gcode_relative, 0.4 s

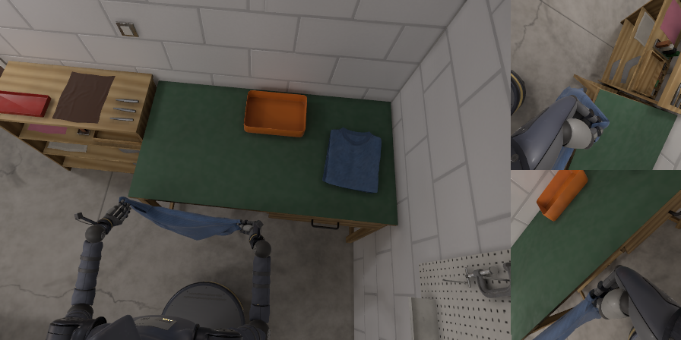R 522 -212 929, 29 86 -43, 59 -51 -63, 0, tips 10 48 121, 22 47 124, 3 52 128, -13 47 122, -27 49 110. L 577 327 970, 90 -37 -24, 8 -39 92, 0, tips 17 -46 123, 23 -56 127, 4 -46 125, -13 -47 121, -27 -49 110. Base. Camera 237 -303 2361, 36 2 -93, 7 -100 0

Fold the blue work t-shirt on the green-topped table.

T1 G91 G1 X2.3 Y-1.8 Z1.2 A4.8 B12.1 C-6.1 S0.3
T2 G91 G1 X12.0 Y-1.8 Z-0.2 A0.0 B0.0 C0.2 S0.0
